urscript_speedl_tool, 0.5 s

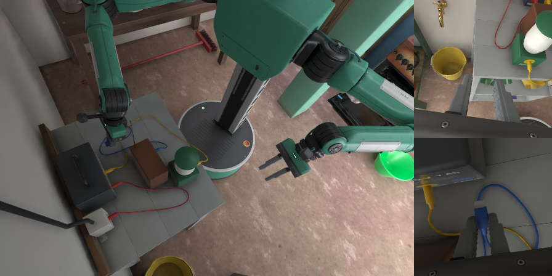R -203 843 376, -17 96 -21, -54 9 84, 16. L 317 690 238, -64 71 -30, -43 -1 90, 29. Base. Camera 923, 16 88 44, 98 -18 0

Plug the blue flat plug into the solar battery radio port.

speedl(in_tool([0.033, -0.045, 0.070, -0.17, -0.18, 0.00]), a=5) # right
rq_move(255) # right
speedl(in_tool([-0.001, -0.001, 0.000, 0.00, 0.00, 0.00]), a=5) # left
rq_move(188) # left
set_base([0.000, 0.000, 0.000])
